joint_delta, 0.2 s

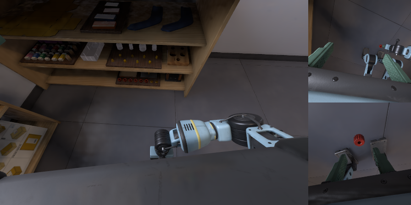R joints 88 21 -101 103 -117 74 92, 273 -40 219, -42 4 -91, -9 -100 0, 58. L joints 168 56 -86 106 -60 115 -122, 498 295 779, -9 0 -100, 0 -100 0, 110. Torso joints 16. Base. Head -6 63. Camera 308 -6 876, 45 -4 -89, -10 -100 0

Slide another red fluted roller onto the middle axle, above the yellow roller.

R456486483459462463496500 B500500500
